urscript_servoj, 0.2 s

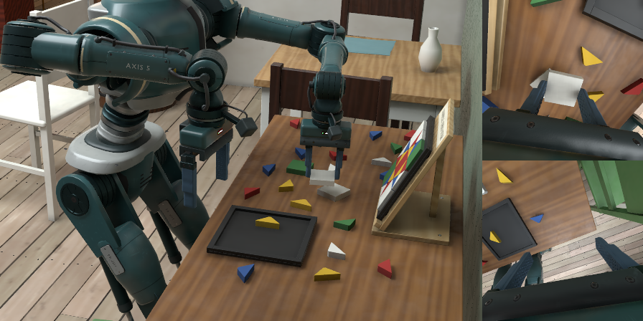R joints -14 112 16 106 110 -85 20, 386 -429 220, 0 0 -100, 0 -100 0, 110. L joints 81 20 -90 93 -98 87 1, 448 35 66, 0 0 -100, -95 -30 0, 54. Torso joints 362. Base. Camera 932 -1510 818, -37 83 -41, 91 42 2
servoj([-0.2519, 1.9497, 0.2768, 1.8429, 1.9247, -1.4810, 0.3553]) # right
rq_move(0) # right
servoj([1.4182, 0.3473, -1.5771, 1.6275, -1.7172, 1.5243, 0.0155]) # left
rq_move(129) # left
set_torso([0.362])
set_base([0.000, 0.000, 0.0000])

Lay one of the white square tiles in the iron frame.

servoj([-0.2512, 1.9483, 0.2765, 1.8425, 1.9248, -1.4812, 0.3544]) # right
servoj([1.4174, 0.1577, -1.5773, 1.4833, -1.7231, 1.5226, 0.0083]) # left
rq_move(139) # left
